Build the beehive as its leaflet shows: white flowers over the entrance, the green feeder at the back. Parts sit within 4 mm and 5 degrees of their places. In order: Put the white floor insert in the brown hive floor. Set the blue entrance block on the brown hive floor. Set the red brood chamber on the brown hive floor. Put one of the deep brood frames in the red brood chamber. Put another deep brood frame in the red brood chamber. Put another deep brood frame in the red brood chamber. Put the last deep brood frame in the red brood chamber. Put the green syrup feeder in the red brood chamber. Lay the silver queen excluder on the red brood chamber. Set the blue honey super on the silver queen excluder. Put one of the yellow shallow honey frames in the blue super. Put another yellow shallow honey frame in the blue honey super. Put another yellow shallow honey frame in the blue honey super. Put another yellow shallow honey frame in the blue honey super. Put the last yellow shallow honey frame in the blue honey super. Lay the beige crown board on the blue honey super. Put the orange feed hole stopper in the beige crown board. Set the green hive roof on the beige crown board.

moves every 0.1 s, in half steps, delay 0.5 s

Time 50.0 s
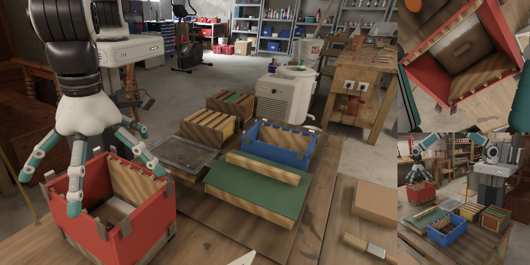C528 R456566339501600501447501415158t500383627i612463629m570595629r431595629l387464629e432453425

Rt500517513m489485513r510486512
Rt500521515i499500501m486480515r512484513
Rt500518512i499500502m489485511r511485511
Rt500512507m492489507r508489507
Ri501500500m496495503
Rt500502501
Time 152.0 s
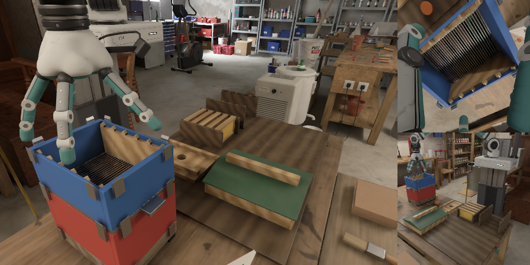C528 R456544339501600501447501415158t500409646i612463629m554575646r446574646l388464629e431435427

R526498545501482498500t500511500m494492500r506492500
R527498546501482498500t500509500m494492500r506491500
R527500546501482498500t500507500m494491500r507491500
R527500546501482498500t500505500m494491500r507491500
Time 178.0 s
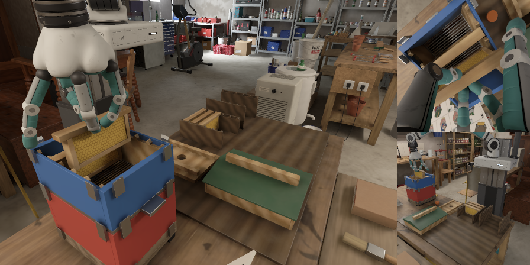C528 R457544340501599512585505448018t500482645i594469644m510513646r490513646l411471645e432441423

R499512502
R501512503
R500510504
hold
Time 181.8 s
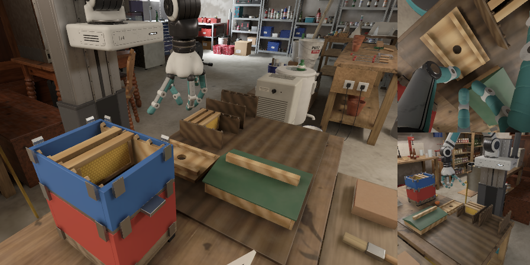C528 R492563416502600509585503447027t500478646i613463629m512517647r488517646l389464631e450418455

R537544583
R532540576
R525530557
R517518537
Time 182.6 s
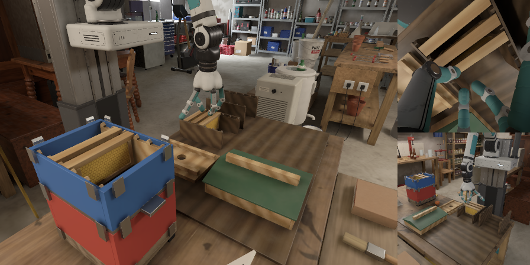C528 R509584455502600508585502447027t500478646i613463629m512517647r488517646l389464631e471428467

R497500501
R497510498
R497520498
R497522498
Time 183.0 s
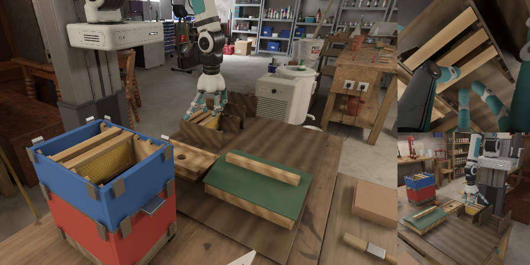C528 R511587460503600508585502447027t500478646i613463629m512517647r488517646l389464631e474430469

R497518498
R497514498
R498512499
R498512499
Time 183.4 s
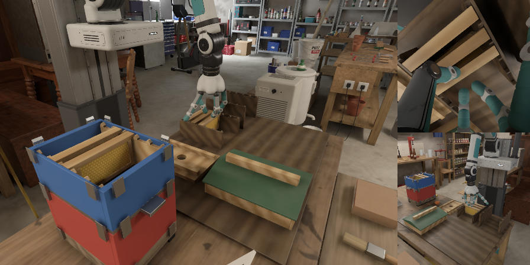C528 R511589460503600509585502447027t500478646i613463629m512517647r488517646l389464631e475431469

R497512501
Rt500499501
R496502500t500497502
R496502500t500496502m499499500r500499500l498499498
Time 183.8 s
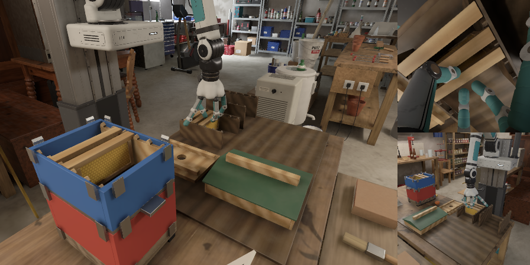C528 R511593460503600509585502447026t500479646i613463629m512517647r488517646l389464631e477434468

Rm497496500r502496500
Rt500497501
Rm497496500r503496500
Rt500498501m500499500
Rt500502499i498500502m498497497r502498498l499500499
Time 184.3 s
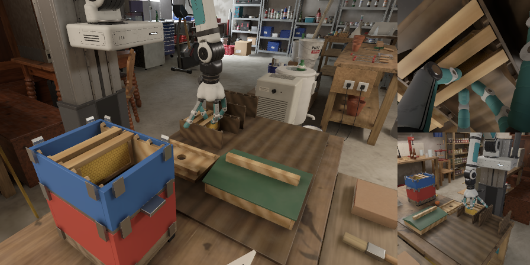C528 R511594459503600509585502447025t500481645i613463629m512517647r488517646l389464631e479436467

Rt500506497i495501504m496494495r503495496l502501502
Rt500509496i494502505m495492495r504493495l506502505
Ri494502505l507502506
Rt500507497i494502505l507502506
Ri494502505r503493496l506502505
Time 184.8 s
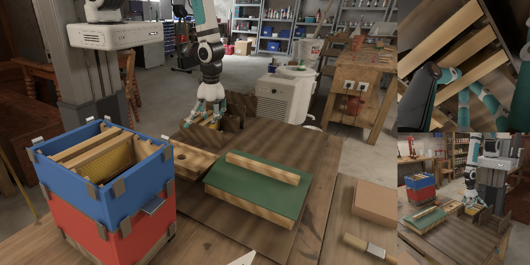C528 R512595459503600509585502447020t500481645i613463629m510514647r490514647l389464631e479436467

Ri494502504m497492496
Ri494502504l503501502
R497498501i494502504
R497488501i494502504
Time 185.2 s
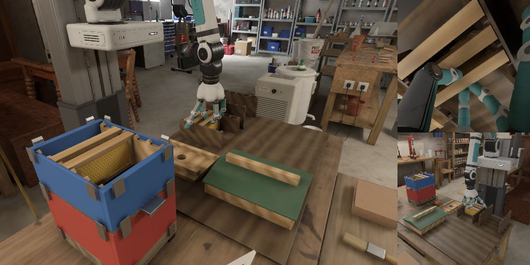C528 R511595460503600509585502447018t500483645i607465634m509514646r491514646l394466636e479436467

R497476501i493502504
R498458499t500508496i494502504r502493497
R498442499
R498432499i496501502m498492496
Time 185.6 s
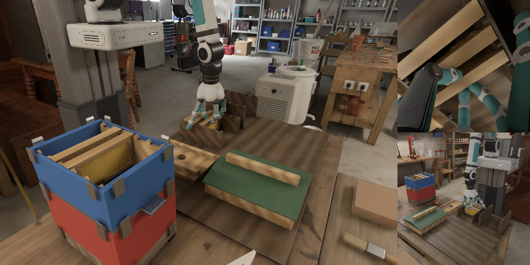C528 R511595460503600509585502447018t500482645i600467639m509514646r491514646l401468640e479436467

R498428496i499501500l497499498
R495420490
R489416476i499500500r502493497
R478424450
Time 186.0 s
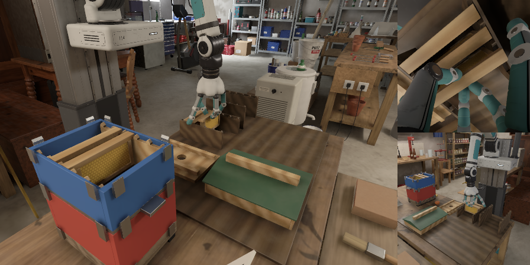C528 R511588460503600509585502447018t500482645i593470644m509513646r491514645l403469642e476432468

R468438424498500499500
R463452410
R461462406
R460464403
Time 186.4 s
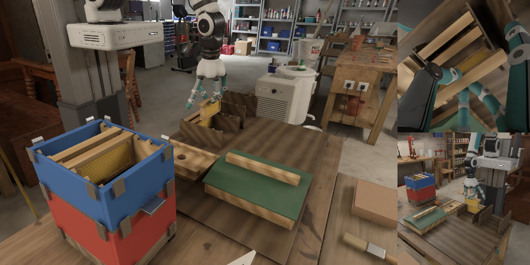C528 R511572458503600509585502447018t500482645i591471644m509513646r491513646l402468641e466421472

R460464403
R459466405498500499500i499501500m499492496r501492496
R460466403
R460464403
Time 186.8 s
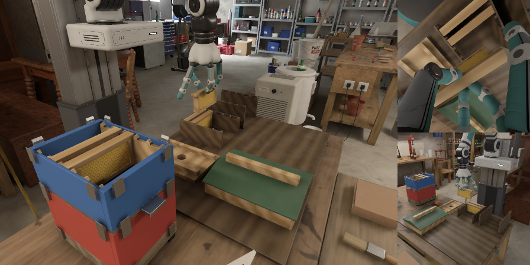C528 R503558439504600508585501447018t500482645i590470645m509513646r491513646l401468641e452413468

R460464403
R460464403t500509495m499493497r500493497
R459464405498500499500
R461464406
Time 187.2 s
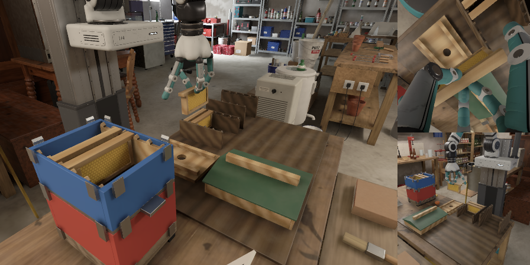C528 R496552420505600508585500447017t500482645i589471645m509513646r490513646l401468641e446413464

R461464406
R459468405497500501500
R460470403
R460478403498500499500
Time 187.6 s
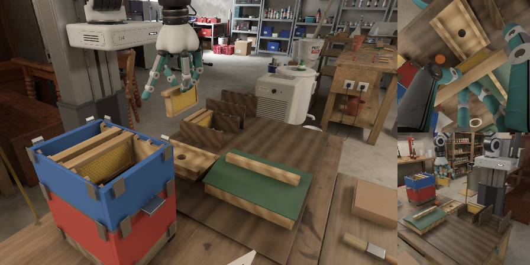C528 R488544398505600508585500447017t500481645i588471645m509513645r490513645l401468641e441414457

R459488402
R457496401
R459500402498500499500
R461502406t500510494m500493497
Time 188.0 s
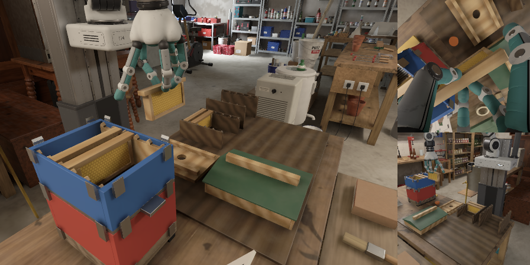C528 R479536374506600507585499447018t500481645i588471645m509513646r490513645l401468641e437419447

R464502415
R473500435
R481498459
R492498483496500500500
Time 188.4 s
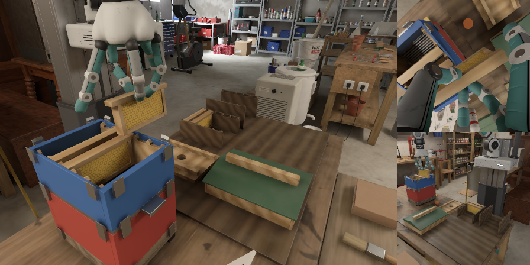C528 R471535354506600507585498447018t500481645i588471645m509513646r490513645l401468641e436426437

R497498498
hold
hold
hold
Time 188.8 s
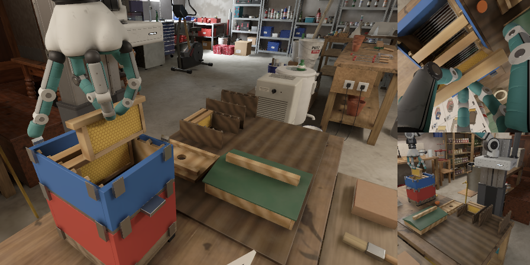C528 R465535337507599507585498447018t500482645i588471645m510513646r490513645l401468641e434438426

hold
R501496506
Rm501493498
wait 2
R501508503506500506500
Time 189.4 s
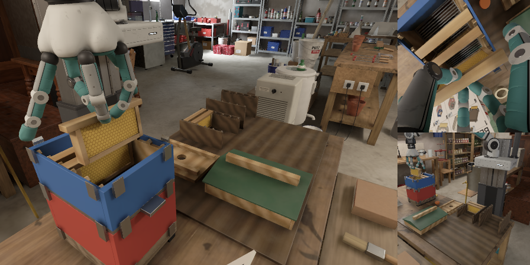C528 R464536335507600506585497447018t500482645i588471645m510513646r490513645l401468641e433440425

R502522504511500512500
R502536504508500510500
R501542503
R498546503
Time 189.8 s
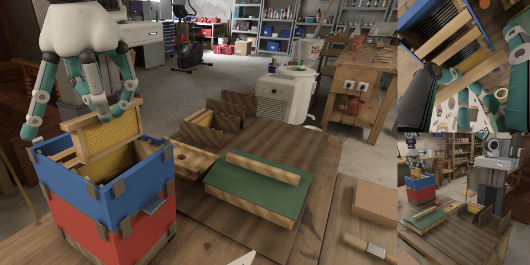C528 R464535336507600506585497447018t500482645i588471645m510513646r490513645l401468641e433439425

R498548503
R498538503
R500528504t500510495m500492497r499493498
R500518504
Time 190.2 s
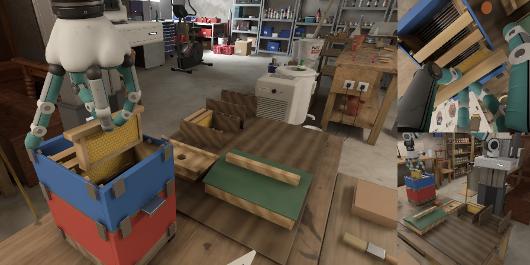C528 R465540336501599511585505447018t500482645i588471645m510513646r490513645l401468641e436445422

R500514504
R499512502
R499512502
hold
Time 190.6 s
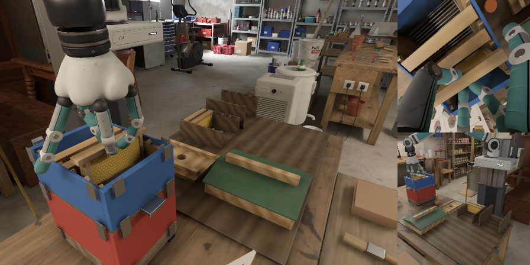C528 R464551336501599511585505447018t500482645i588471645m510513646r490513645l401468641e436450419

hold
hold
R501498503t500508496m500495498r500495498
R502498501t500503498m500498499r500498499l499500500
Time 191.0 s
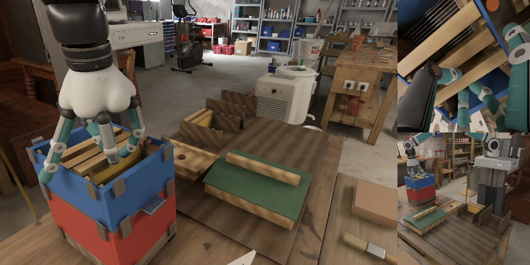C528 R464555336501599511585505447018t500482645i588471645m510513646r490513646l401468641e436452419

R502498501t500499500m500501500r499500500
R502498501m501501500r499501500
R501494503t500499500
R501488503m501501500r499501500l501500501
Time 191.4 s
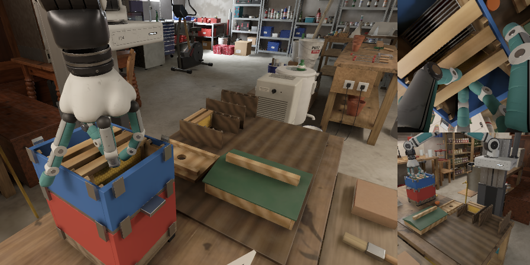C528 R464556336501599511585505447018t500482645i588471645m510513646r490513646l401468641e437452418

R501472503t500497500i503499499m503503500r497503500l499500500
R501458506t500499500i504499498m501501500r499501500l498499499
R505448525i509497496m502502500r499502500l495498497
R512450551i514495491l495498496
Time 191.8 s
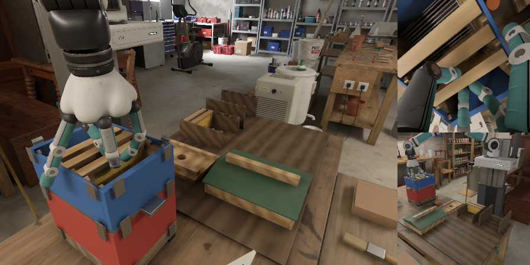C528 R465556335501599511585505447020t500480645i588471645m510514646r490514646l401468641e437453418

R521470578t500501501i515495490l495498496
R528496597i514495490m500501500r500501500
R532510606i510497492l490497492
R533512607i506498495
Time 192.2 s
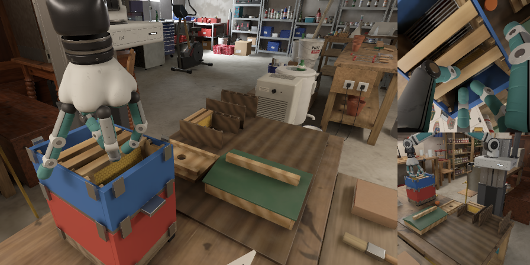C528 R465549336501599511585505447025t500478645i591471644m512516646r488516646l400468640e437447421

R532512606501500498500i503499497
R532512606l496499496
R532514606l496499496
R532518606
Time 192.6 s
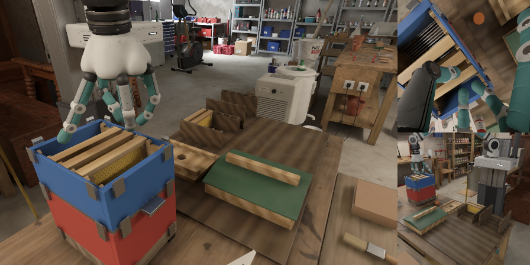C528 R470545351501599510585505447026t500478646i606465635m513517646r488516646l397467638e438435429

R529526602l498499498
R529534599498500499500l498499498
R530540598
R528542597501500498500l496499496
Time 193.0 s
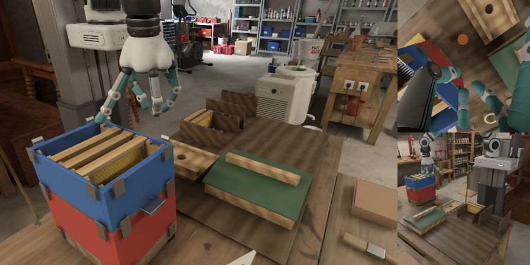C528 R477548374502599510585504447026t500479646i612464630m512517646r488517646l390465632e440424441

R529544595
R529544595
R528544597
R526544596499500497500l496498496
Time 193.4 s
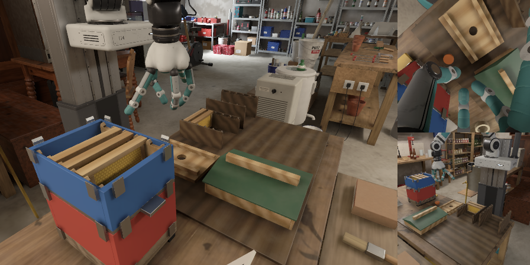C528 R484554397502600509585504447026t500479646i612463629m512517646r488517646l391465632e443419450

R528544594
R528542594
R528544597l498499498
R526544596
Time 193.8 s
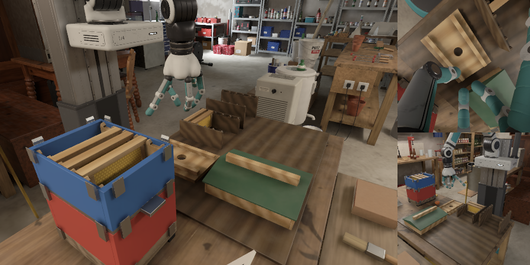C528 R490564418502600510585504447026t500479646i612463629m512517646r488517646l390465632e450418455

R527542591
R525538583
R518528561
R510516540501500498500
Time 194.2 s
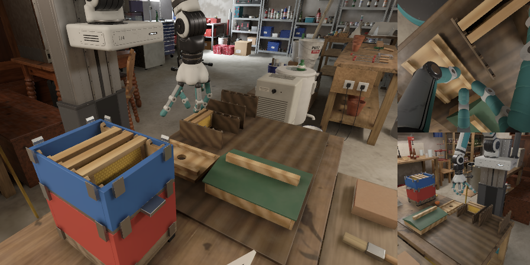C528 R496574439502600509585503447026t500479646i612463629m512517646r488517646l388464630e459421461

R504506519
hold
hold
hold
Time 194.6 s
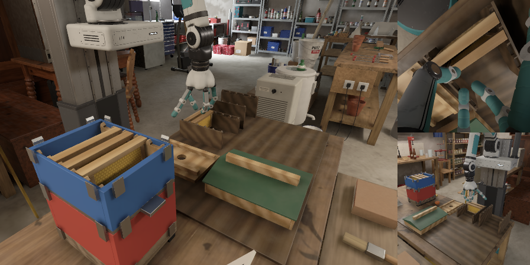C528 R503584459502600509585503447026t500479646i612463629m512517646r488517646l387463629e470426468

hold
hold
R497498498
R498500496
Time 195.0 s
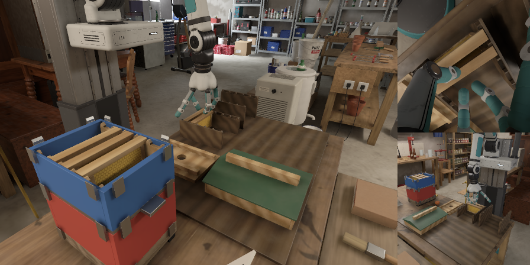C528 R504587465503600509585502447026t500479646i612463629m512517646r488517646l387463629e473427471

hold
hold
hold
R496510500
R495522497498500499500
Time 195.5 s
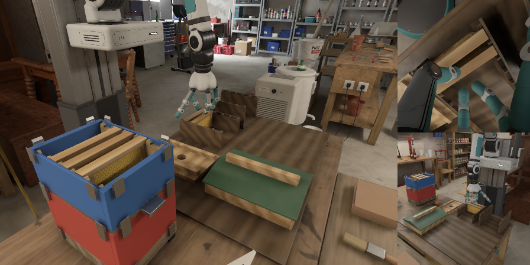C528 R504587465503600509585502447026t500479646i612463629m512517646r488517646l387463629e472427471

R497522498
R498516499
R498514499
R497514498
R497512498
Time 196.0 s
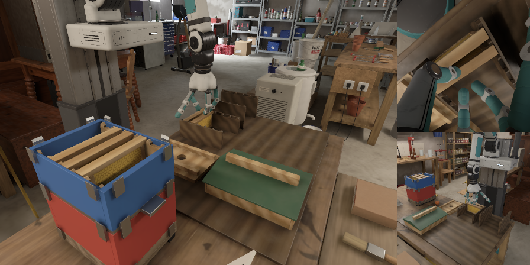C528 R504588464503600509585502447026t500479646i612463629m512517646r488517646l387463629e473428470

R498510499
R497508501t500498501
hold
Rt500496502
